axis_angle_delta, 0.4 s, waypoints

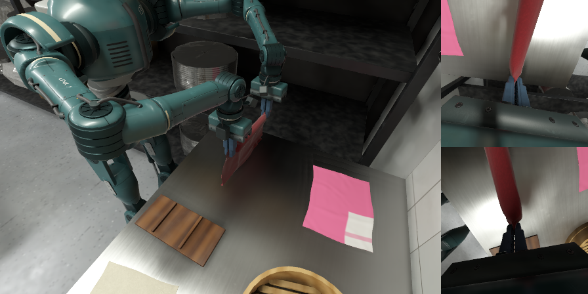R 475 -73 1022, 7 -1 -100, 98 -18 7, 4. L 515 161 1021, 6 0 -100, -98 17 -6, 4. Base. Camera 646 -554 1522, -28 67 -69, 91 41 3

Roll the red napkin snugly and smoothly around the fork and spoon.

right position: 7.7 -1.4 0.8; rotation: -0.21 -0.98 -0.01 5.2; gripper: 0.0
left position: 7.6 -1.4 0.8; rotation: -0.16 -0.99 -0.01 5.2; gripper: 0.0
base: 0.0 0.0 0.0
